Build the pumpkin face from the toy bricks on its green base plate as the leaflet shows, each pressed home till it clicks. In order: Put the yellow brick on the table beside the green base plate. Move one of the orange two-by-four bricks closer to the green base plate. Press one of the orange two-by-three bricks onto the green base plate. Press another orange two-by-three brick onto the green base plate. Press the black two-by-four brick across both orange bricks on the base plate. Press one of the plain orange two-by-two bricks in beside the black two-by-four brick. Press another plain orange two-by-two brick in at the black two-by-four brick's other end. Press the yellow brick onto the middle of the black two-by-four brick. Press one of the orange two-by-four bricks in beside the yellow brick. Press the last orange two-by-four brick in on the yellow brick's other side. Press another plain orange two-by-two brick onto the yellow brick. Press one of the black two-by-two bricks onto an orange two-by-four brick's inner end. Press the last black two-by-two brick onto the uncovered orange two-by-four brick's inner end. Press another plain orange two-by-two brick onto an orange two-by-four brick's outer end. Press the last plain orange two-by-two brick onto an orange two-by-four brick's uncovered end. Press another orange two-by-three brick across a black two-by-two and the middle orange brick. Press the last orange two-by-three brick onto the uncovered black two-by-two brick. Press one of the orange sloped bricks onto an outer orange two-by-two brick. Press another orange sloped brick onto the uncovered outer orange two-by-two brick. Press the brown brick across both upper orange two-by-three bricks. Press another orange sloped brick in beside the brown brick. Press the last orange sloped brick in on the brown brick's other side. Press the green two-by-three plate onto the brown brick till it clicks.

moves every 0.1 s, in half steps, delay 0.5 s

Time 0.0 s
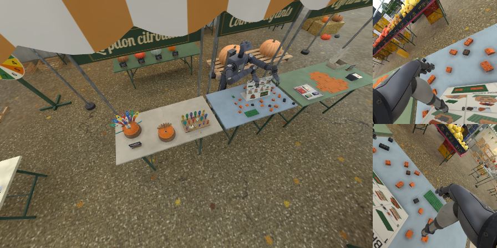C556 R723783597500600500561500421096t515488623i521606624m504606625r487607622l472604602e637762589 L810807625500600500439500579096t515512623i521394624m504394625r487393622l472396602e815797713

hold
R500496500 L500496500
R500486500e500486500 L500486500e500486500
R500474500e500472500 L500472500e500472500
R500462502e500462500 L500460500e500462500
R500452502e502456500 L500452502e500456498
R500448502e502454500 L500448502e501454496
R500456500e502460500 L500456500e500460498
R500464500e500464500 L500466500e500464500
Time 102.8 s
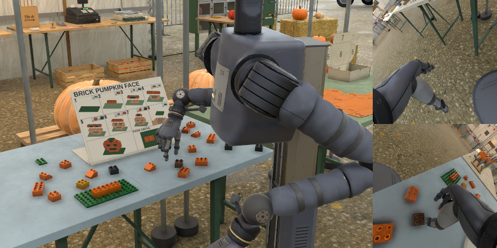C520 R489666636500600500441500419032t515514625i515579625m507543574r490540566l479539560e577614632 L517682472506600503597494525096t515512623i521394624m504394625r487393622l472396602e613609487

R592500582500556500500
R593500584500554500500e508500467
R593500584501550498500e508494481
R586502576501544498500e509488497
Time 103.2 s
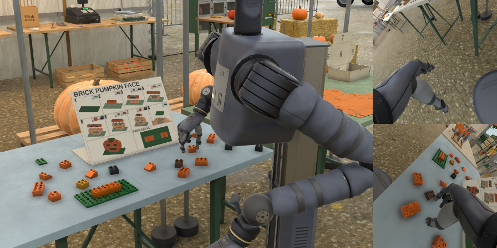C520 R508667652500600500413500450032t515514625i515579625m507543574r490540566l479539560e587612616 L517682472506600503597494525096t515512623i521394624m504394625r487393622l472396602e613609487

R576502570501536498500e496506499
R557508552500524500500e479530498
R539516535500514500500e479528503
R520516520
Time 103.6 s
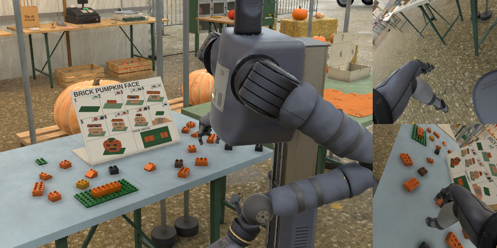C520 R525667668500600499401500484032t515514625i515579625m507543574r490540566l479539560e590611610 L517682472506600503597494525096t515512623i521394624m504394625r487393622l472396602e613609487

hold
hold
hold
hold
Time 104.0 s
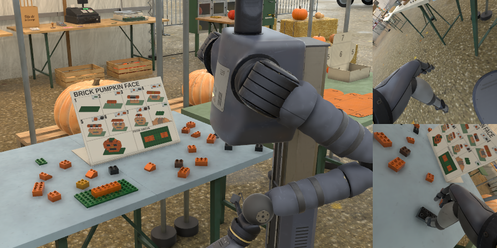C520 R541667683499600499401500511032t515514625i515579625m507543574r490540566l479539560e589612609 L517682472506600503597494525096t515512623i521394624m504394625r487393622l472396602e613609487

R502516497t500503500i501497500
R502530494t500505500i501495500
R501532496i500495500
R501524498t500505500i500495500
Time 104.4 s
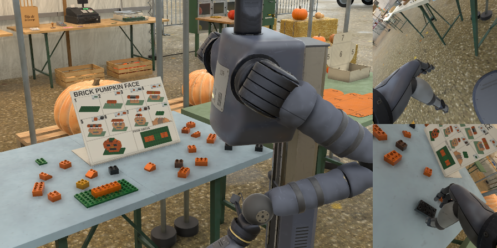C520 R544669685500600500401500513032t515514625i515579625m507543574r490540566l479539560e588614610 L517682472506600503597494525096t515512623i521394624m504394625r487393622l472396602e613609487

R500516500t500504500i500495500
Rt500504500i500495500
Rt500504500i500495500
R500500500t500505500i500495500
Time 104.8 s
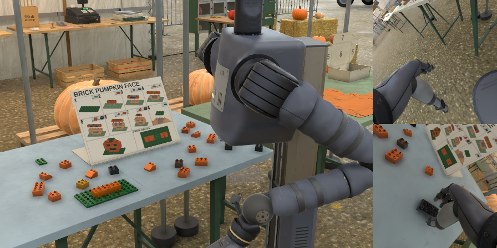C520 R544673684500600499401500513027t515518625i515576626m507543574r490540566l479539560e586615609 L517682472506600503597494525096t515512623i521394624m504394625r487393622l472396602e613609487

Rt500505500i500495500
Rt500506498i501493498
Rt501520494i503480493m500500497r500501498l500500498
R500496500t503532488i505468487r500500497
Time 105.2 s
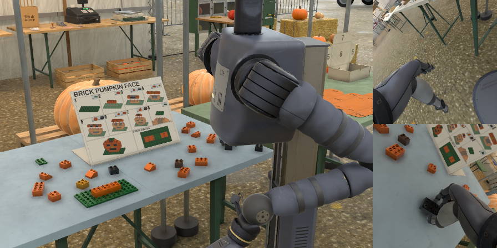C520 R544676684500600500401500513020t515522625i515570626m507543574r490540566l479539560e586616609 L517682472506600503597494525096t515512623i521394624m504394625r487393622l472396602e613609487

R494472498t504536486i506467485m500500497r500500497l501500497
R482448495500502500500i506466485m500500497r500500497
R450450481501506498500m500500497r500500497l501501497e517482489
R416468464501510498500m500500497r500500497e525470491
R391482451500514500500m500500497r500500497l500500498e531458501
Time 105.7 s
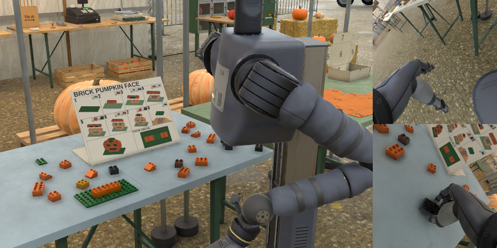C520 R544676684500600500401500513015t515525624i516566625m507543573r490540565l479539559e586616609 L517682472506600503597494525096t515512623i521394624m504394625r487393622l472396602e613609487

R382490446499518502500i507466484m500500497r500501497l500500498e519470508
R381492440501520503500e499498504
R383494434501520503500m500500497l500501498e480532494
R383492430499520502500m500501498r499501498e467548492
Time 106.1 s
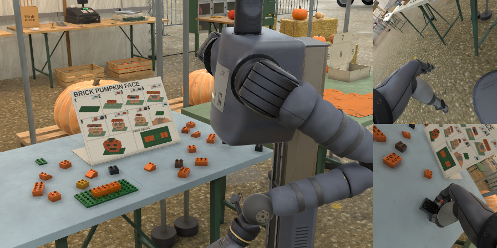C520 R537667682501600500401501516014t515526624i515566625m507543569r490540561l479540555e590612608 L517682472506600503597494525096t515512623i521394624m504394625r487393622l472396602e613609487

R386492427499520502500e455560492
R389492424500522500500e450558496
R394494420500522500500m500501499r500502499l500501499e437566490
R398492418500522500500e434560502
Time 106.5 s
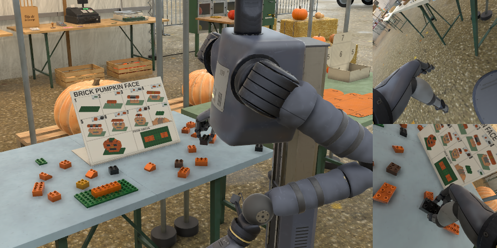C520 R515666671501600500404501527014t515526624i515566625m507543566r490541558l479540553e592608609 L517682472506600503597494525096t515512623i521394624m504394625r487393622l472396602e613609487

R399492414500524500500e431550524
R403490411500524500500e426542542
R406490406500522500500e414542551
R411492403500522500500e398540552
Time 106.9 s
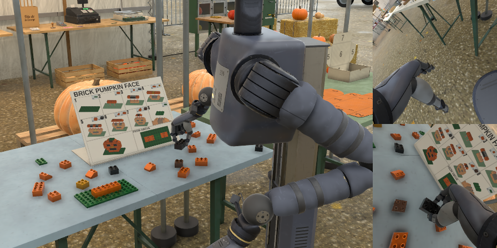C520 R491664655500600500409500541014t515526624i515566625m507544564r490541556l478541552e583620608 L517682472506600503597494525096t515512623i521394624m504394625r487393622l472396602e613609487

R413492399500522500500e383544528
R418494395500520500500e372544501
R420494392500518500500e370540476
R426494391500518500500e373528466
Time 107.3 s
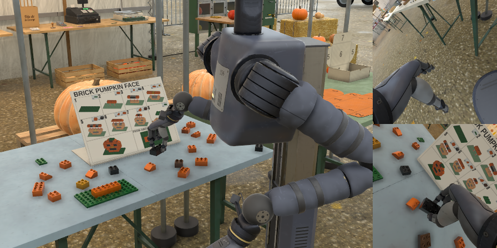C520 R470662637500600500417500555015t515526624i515566625m507545563r490543556l478542551e568631611 L517682472506600503597494525096t515512623i521394624m504394625r487393622l472396602e613609487

R434496394497516501500e387520446
R443500405497512501500e410514433
R453502416498510499500e433508431
R465508436500506500500
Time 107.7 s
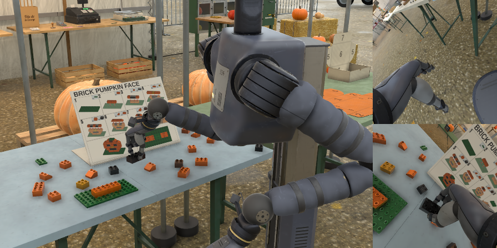C520 R452661616500600500426500568015t515526624i515566625m507545563r490543556l478542551e544641617 L517682472506600503597494525096t515512623i521394624m504394625r487393622l472396602e613609487

R477516456
R488514478
hold
hold
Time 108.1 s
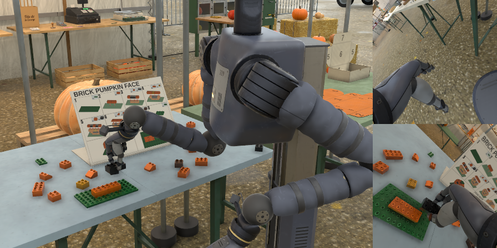C520 R437660594500600500435500576015t515526624i515566625m507545563r490543556l478542551e520646606 L517682472506600503597494525096t515512623i521394624m504394625r487393622l472396602e613609487

hold
R502506501497500501500
R502516504
R502522504497500501500
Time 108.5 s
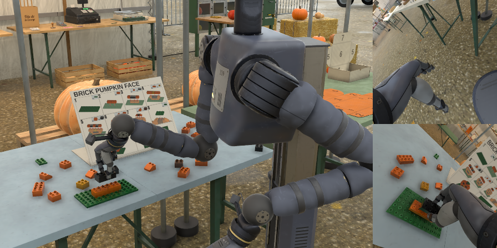C520 R432662583500600501437499578015t515526624i515566625m507545563r490543556l478542551e514646598 L517682472506600503597494525096t515512623i521394624m504394625r487393622l472396602e613609487

R502524501
R500520500
R498514499
R500512500
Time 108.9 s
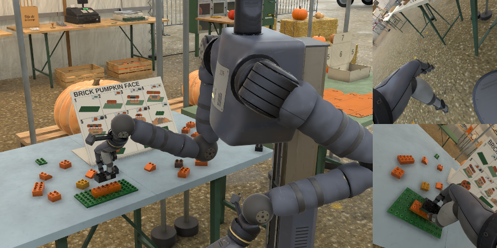C520 R432663583499600500437500578015t515526624i515566625m507545563r490543556l478542551e514646598 L517682472506600503597494525096t515512623i521394624m504394625r487393622l472396602e613609487

R500510500
R500510500
R500512500t503535485
R500514500
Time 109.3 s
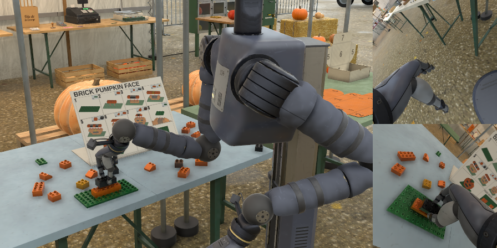C520 R432668584499600498437501578015t515526624i515566625m507545563r490543556l478542551e517646599 L517682472506600503597494525096t515512623i521394624m504394625r487393622l472396602e613609487

R500514500
hold
hold
R500512500
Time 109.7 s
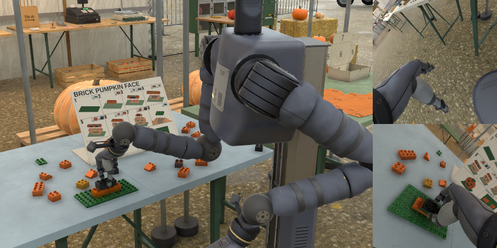C520 R432669584499600498437501578015t515526624i515566625m507545563r490543556l478542551e518646599 L517682472506600503597494525096t515512623i521394624m504394625r487393622l472396602e613609487

R500508500
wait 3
R502520501
R502530501
R502534501e506500513
R500534500e499498519
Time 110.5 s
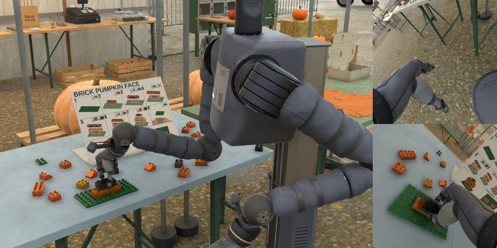C520 R432669584499600498437500578015t515526624i515566625m507545563r490543556l478542551e518646599 L517682472506600503597494525096t515512623i521394624m504394625r487393622l472396602e613609487

Re500500514
R500526500499500497500
R502514501e499500509
R502506501e496498514
R502506501e495498511
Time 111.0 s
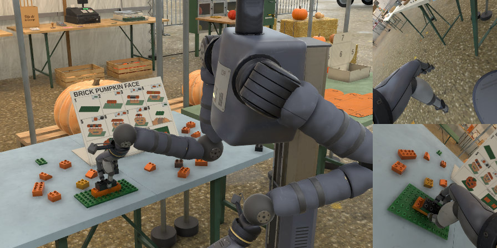C520 R432670584497600498437500578015t515526624i515565625m507545563r490543556l478542551e518646600 L517682472505600503597494525096t515512623i521394624m504394625r487393622l472396602e613609487

hold
hold
R501502498t503528491i505474490
R500500500t501510498i502491498
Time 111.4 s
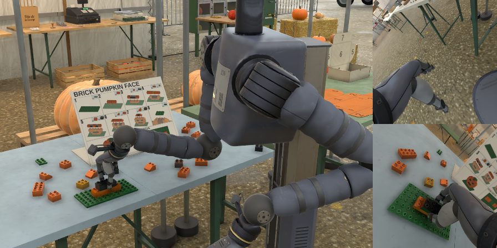C520 R432671584498600498438500578015t515525624i515565625m507545563r490543556l478542551e517646603 L517682472505600503597494525096t515512623i521394624m504394625r487393622l472396602e613609487

R500498500t500499500i499501500
R502494501t499498500i495502500
R502474504t500497500i498503500
R509452511500502500500t500497500i499503500
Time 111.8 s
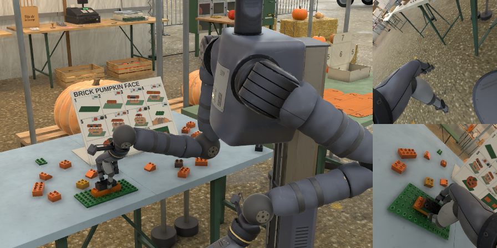C520 R432671584498600498437500578015t515525624i515565625m507545563r490543556l478542551e516646603 L517682472506600503597494525096t515512623i521394624m504394625r487393622l472396602e613609487

R533452541500508500500t501490500i500511500m500499505r500498504l500499504
R557468574501512498500t501492500m500498507l500499503
R576488596501514498500t500495500m500498507r500498507l501498506e576490560
R585502604500516500500t500499500m499500506r500500504l500499503e593482566
